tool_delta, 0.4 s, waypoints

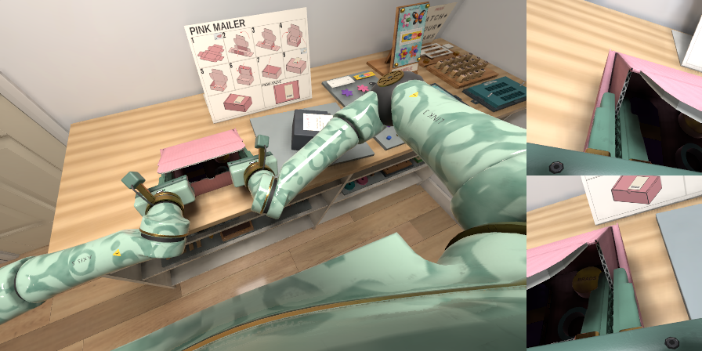R -57 431 356, -34 39 85, 93 4 35, 2. L -247 429 279, -35 39 85, 92 -5 40, 2. Base. Camera 523, 0 84 54, 100 0 0

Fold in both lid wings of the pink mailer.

R500500501500500500513 L500500499499500500513 B500500500
